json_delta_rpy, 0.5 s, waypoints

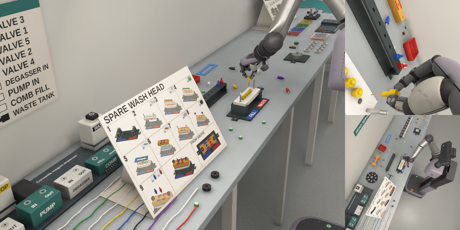R 437 -25 118, 5 -34 -94, 100 2 5, 2, tips 13 30 104, 13 50 105, 6 38 53, -9 36 48. Base. Camera -110 1369 711, 49 -74 -45, -85 -53 -5

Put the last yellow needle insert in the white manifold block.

{"arm": {"position": {"x": -13.7, "y": -2.0, "z": -4.4}, "grip": 0.00, "thumb": {"thumb_x": 0.0, "thumb_y": 3.1, "thumb_z": -1.0}, "index": {"index_x": 0.6, "index_y": -3.2, "index_z": -1.0}, "middle": {"middle_x": 0.0, "middle_y": 0.0, "middle_z": 0.8}, "ring": {"ring_x": 0.0, "ring_y": -0.3, "ring_z": 0.7}}, "base": {"forward": -0.1, "left": 0.0, "turn_left": 0.0}}
